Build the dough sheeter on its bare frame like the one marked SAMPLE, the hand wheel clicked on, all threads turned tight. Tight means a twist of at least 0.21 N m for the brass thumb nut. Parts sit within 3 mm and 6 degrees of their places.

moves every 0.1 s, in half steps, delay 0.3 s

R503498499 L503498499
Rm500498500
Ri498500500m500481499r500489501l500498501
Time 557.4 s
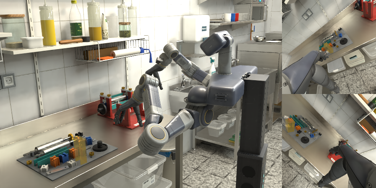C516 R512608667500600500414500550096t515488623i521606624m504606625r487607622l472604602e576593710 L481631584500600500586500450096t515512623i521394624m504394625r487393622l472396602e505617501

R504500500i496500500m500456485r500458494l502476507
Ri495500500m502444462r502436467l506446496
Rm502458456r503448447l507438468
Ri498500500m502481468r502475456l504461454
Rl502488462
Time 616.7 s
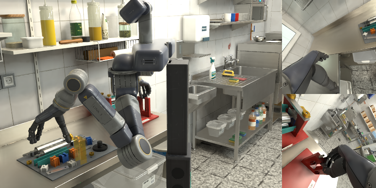C516 R501654789516598490554500584024t518526625i522566627m504563626r488574622l473576609e524577712 L418607488500600500598500480096t515512623i521394624m504394625r487393622l472396602e488617477

R498552499
R498552499499498502500
R498550499501498503500
R498540499501496503500
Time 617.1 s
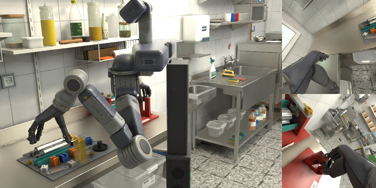C516 R501661789515598491553500585024t518526625i522566627m504563626r488574622l473576609e522580712 L418607487500600500598500480096t515512623i521394624m504394625r487393622l472396602e488617477

R498528499
hold
R497502498
hold
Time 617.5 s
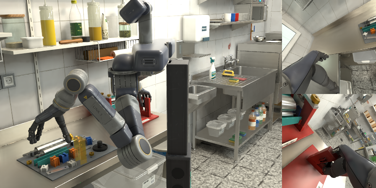C516 R501672789514599491551501586024t518526625i521566627m503563626r488574622l473576609e520587712 L418607487500600500598500480096t515512623i521394624m504394625r487393622l472396602e488617477

hold
R498500499t498502499i500495499m500499499
Rt499500500i500499500m500499500
Rt500499500i500502500m500501500r500502500l500502500
Rt500498500i500503500m500502500r500503500l500503500
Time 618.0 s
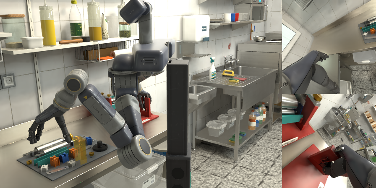C516 R501673789514599491551501586024t518526625i521566627m503563626r488574622l473576609e520588712 L418607487500600500598500480096t515512623i521394624m504394625r487393622l472396602e488617477

Rt500497500i500504500m500504500r500505500l500505500
Rt500494499i500508499m500509499r500508500l500508500
Rt499495499m500509499
Rt498498499i500504499m501506499r500502500l500502500
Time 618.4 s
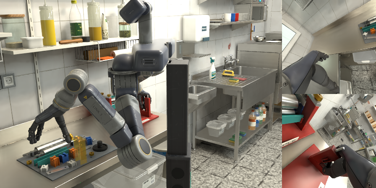C516 R500674790514599491551501586028t518524625i522568627m503565627r487575622l473578609e520588712 L418607488500600500598500480096t515512623i521394624m504394625r487393622l472396602e488617477

Ri500500499r500497500l500497500
Rr500494500l500495500
R501482498t499501500m500499500r500493500l500495500
R501456498l500495500e513468501
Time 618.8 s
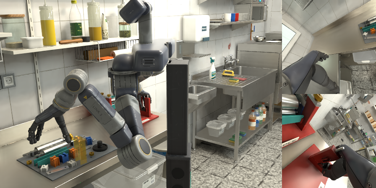C516 R500674789514599491551501586042t517519625i522576626m503574626r487583622l472585609e520588712 L418607487500600500598500480096t515512623i521394624m504394625r487393622l472396602e488617477

R501426498i499499500e520452502
R503404499e523444500
R494398490e522440499
R481404477500498500500e519438495 Le500502500
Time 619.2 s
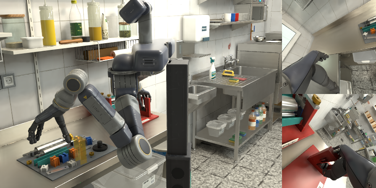C516 R500669790514599491551501586040t515520624i522574625m504574625r487575622l472579609e521585712 L418607488500600500598500480096t515512623i521394624m504394625r487393622l472396602e488617477

R460422458499494502500
R438448439499488502500
R426470429501484503500
R420484426501482503500e496478500
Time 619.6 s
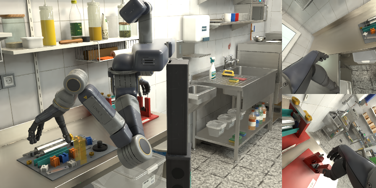C516 R498649788514599491550500586039t515520624i521574625m504574625r488575622l472577609e526572712 L418607487500600500598500480096t515512623i521394624m504394625r487393622l472396602e488617478

R421492424501480503500e486482504
R420496423499480502500e484488504
R420500423499478502500e477496508
R421502424501476503500e474498508
